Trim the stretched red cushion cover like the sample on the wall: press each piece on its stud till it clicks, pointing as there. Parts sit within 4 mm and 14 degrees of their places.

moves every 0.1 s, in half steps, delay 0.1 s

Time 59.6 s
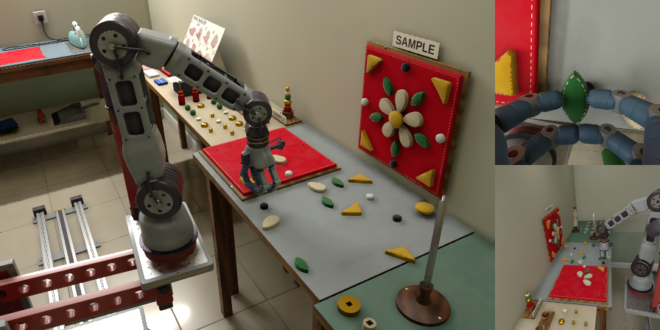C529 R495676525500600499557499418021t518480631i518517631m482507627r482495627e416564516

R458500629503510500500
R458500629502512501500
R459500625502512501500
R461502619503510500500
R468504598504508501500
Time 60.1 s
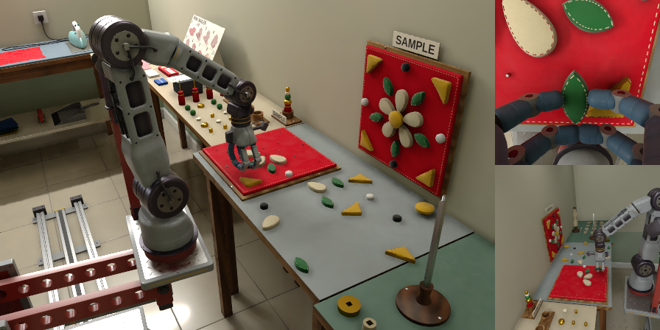C529 R484676558500600498549498413021t518480631i518517631m482507627r482495627e420563511

R476506573503506503500
R486512543502504501500
R495514519
R501510506502502501500
hold
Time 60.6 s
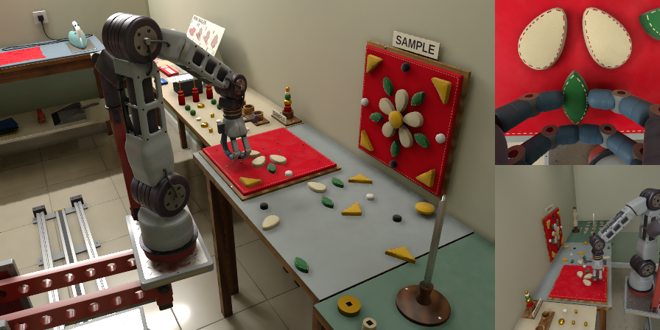C529 R478678574500600499545499411021t518480631i518517631m482507627r482495627e426563516

hold
hold
R501512498501502498500
R501524496
R500524497
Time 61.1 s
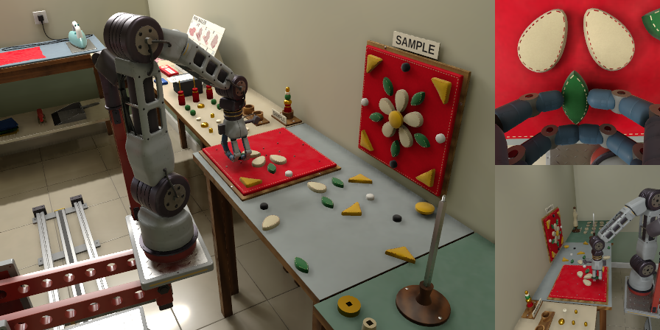C529 R478679575500600500544500410021t518480632i518517631m482507627r482495627e427563517

R500520500
R500526500
R500532500
R498526499
R500518497
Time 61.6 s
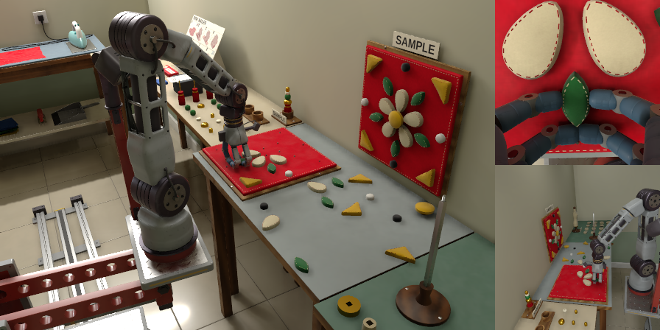C529 R479685575501600500543500410022t518480629i518518630m482507627r482495627e429563520

R500504497
R500488497
R498488499
R500494500
hold
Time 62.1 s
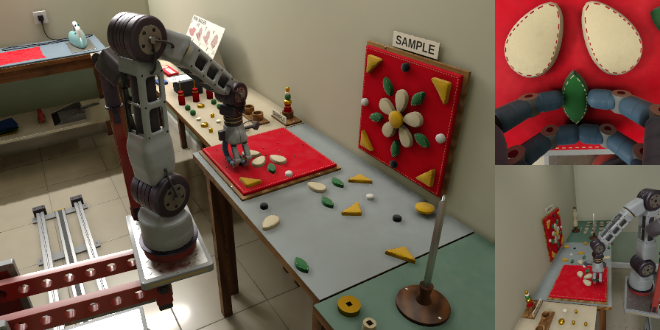C529 R479683574501600500543500410021t518480631i518517631m482507627r482495627e429563519

hold
R500502500t500505497i500492496m500497499r500503499
Rt500500499i500499500m500499500r500501500
R500492500t500499500i500501500m500501500r500499500
R500478497500502500500t500499500
R503466487500504500500t500499500i500502500m500501499r500499499
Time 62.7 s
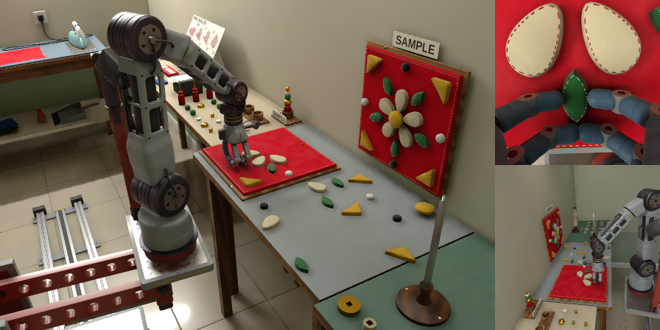C529 R479682574500600500543500410022t518479631i518518631m482508628r482494627e428563519

R509462474500508500500t500498500i500504500m500509502r500491502
R517474449500516500500t500496499i500507499m500513502r500485502
R521490424500522500500t500495500i500507499m500514502r500484503
R526498402500526500500t501498500i500504500
R531500391500526500500i500501500m500505501
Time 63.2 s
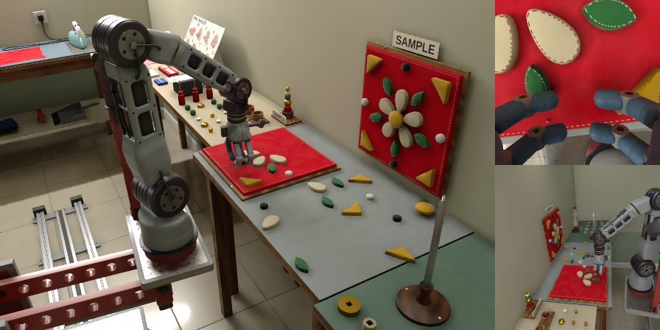C529 R482676561500600501530501405034t518474631i518525631m482521630r482479630e421563512

R533500385499526502500t500501500
R533500385497528500500
R531502388497528500500
R528504394498526499500
R524516411498522499500
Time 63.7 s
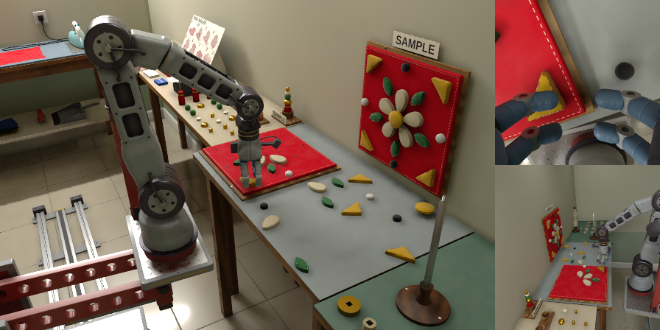C529 R491676531499600501506501400034t518475631i518525631m482524630r482476630e413564513

R519528433496518499500
R512534461497512500500
R506530484
R501518496498502499500
hold
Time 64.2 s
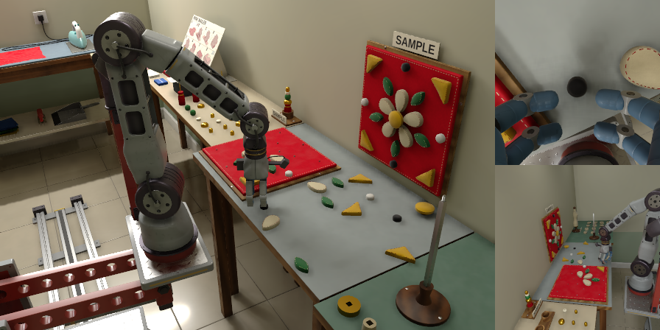C529 R495683519500600501494501400034t518475631i518525631m482524630r482476630e419563517

R500500500
hold
R500502500t500503500i500498500m500499501r500501501
R499518502t500506500i500494500m500495501r500505501
R499534502t500509500i500491500m500492500r500508500
R502530501t500510500i500489500m500489500r500511500
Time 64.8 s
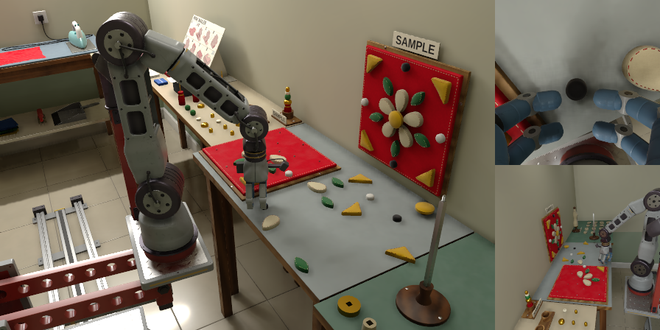C529 R495686519500600500493500400026t518479631i518522631m482522631r482479631e421563517

R502516501t500499499i500498499m500497499r500502499
R500506500t500500498i500495497m500495497r500505497
Rt500502497i500493496m500495496r500505496
Rt500502499i500497499m500498498r500502498
Rt500503500i500496500m500498500r500502500
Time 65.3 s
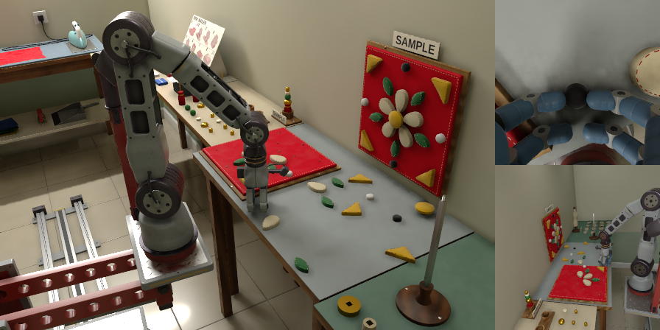C529 R495689519500600500493500400019t518482630i518517629m482512628r482488628e424563517

Rt500504499i500496499
Rm500499500
R500500500
R500490500i500495498m500499499r500501499
R500474500t500506498i500492498m500496499r500504499
R497454503t500507498i500490497m500495499
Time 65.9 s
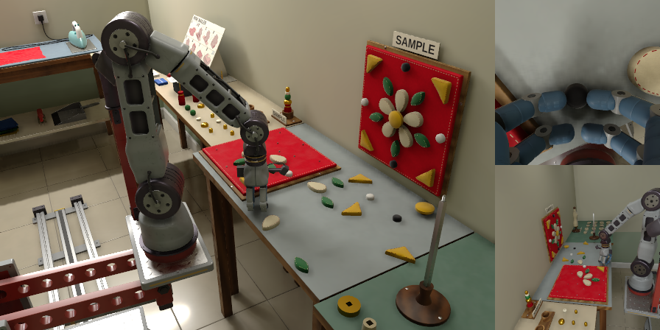C529 R495688519500600500493500400018t518483630i518517630m482511628r482489628e424563517

R493444512t500508497i500489496m500495498r500505498
R482452534t500509496i500487494m500495498r500505498
R470470558i500486493m500496498r500505498
R455486585t501510495i500485492m500496498r500505498
R443496603
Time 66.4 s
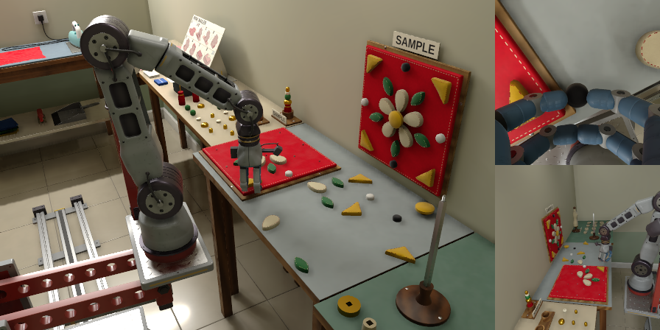C529 R491676526501600500493500400017t518484631i518517632m482506627r482493627e411564515

R438500612t500510494i500484492m500495498
R438500612
R438500612502500501500
R439502611
R449504593t501509494i500486492m500497498r500504498
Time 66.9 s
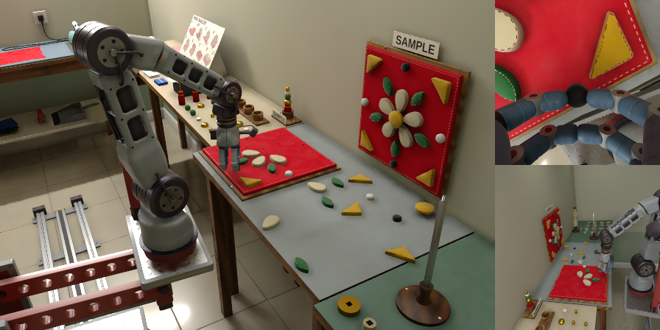C529 R473676558501600499494499400017t518483632i518517632m482506627r482494627e411565504

R461506569t501509495i500486493r500503498
R477510543
R491514521
R498512506i500487493
Rt499508495m500498499
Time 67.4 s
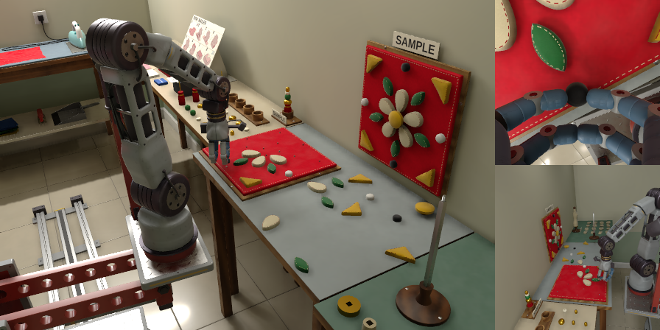C529 R466678571500600500493500400017t519484632i518517632m482506627r482494627e420564507

hold
hold
R500508500
R500518500
R500520500
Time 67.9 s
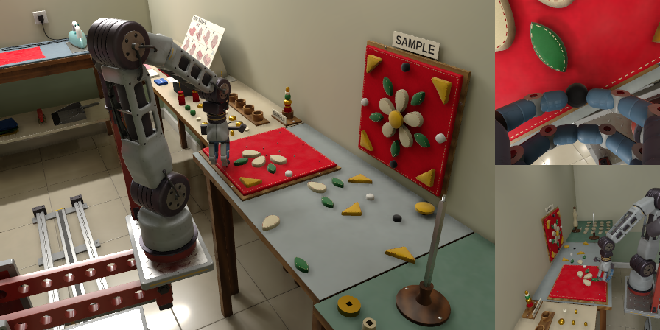C529 R466679571500600500493500400017t518484632i518517632m482506627r482494627e420564508

R500518500
R498524499
R498532499
R498526499t501509496i500485494m500496498r500504498
R498520499t501510496i500484495m500495497r500505497
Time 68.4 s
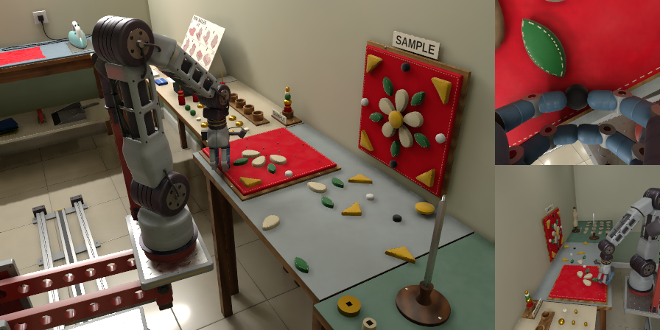C529 R466684571501600500493500400019t518483629i518517628m482506627r482494627e422563511

R498504499
R498490499
R500490500
R500494500
hold
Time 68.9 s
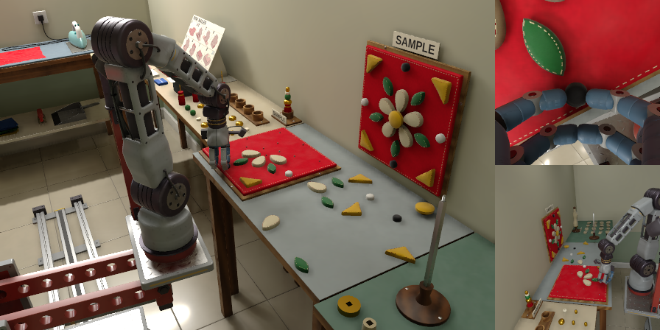C529 R466683571500600500494500400017t519483632i518516632m482506627r482494627e422563510

hold
R500498500t500505497i500492496m500498499r500502499
Rt500500499i500499500m500499500r500501500
R500490500t500499500i500501500m500501500r500499500
R501478498t500499500
R507468488500494500500t500498500i500502500m500503500r500497500
R515468473500486500500t500497499i500505499m500509501r500491501
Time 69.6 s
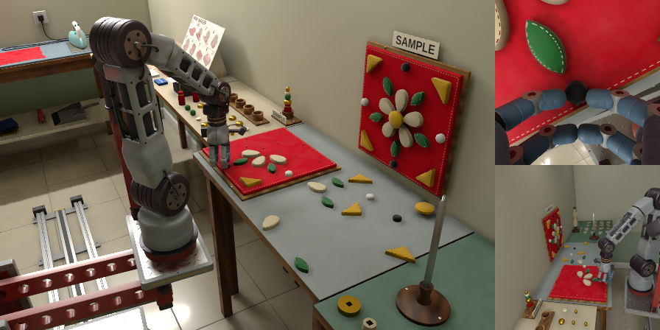C529 R466680571500600500493500400018t519482632i518516632m482507627r482493628e421563508

R531480447500474500500t499495499i500507499m500513502r500487502
R545492423500464500500t499493499i500509499m500515502r500485502
R556498404498458499500t499491500i500511500m500514502r500486502
R564500392498456499500t500490502i500511503m500513502r500487502
R567502384498454499500t500492503i500509504m500510503r500490503
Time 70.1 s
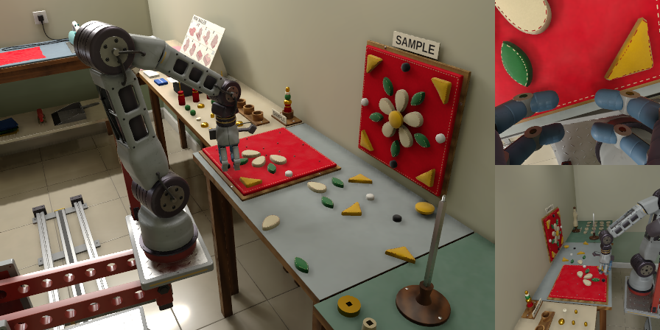C529 R475676555500600501519501402036t518474631i518526631m482523630r482477630e411565505

R569502383498454499500t500496501i500504501
R569500383497454500500
R567500384497456500500
R568502387498456499500m500501500
R564506392498456499500
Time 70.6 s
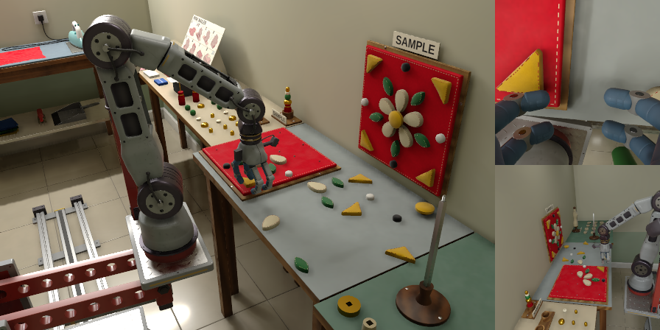C529 R493675524499600501557501418051t518466632i518533633m482533633r482467633e414564516

R553518411497460497500
R539530434496466499500
R523532462497480500500
R511528483498492499500
R502518494
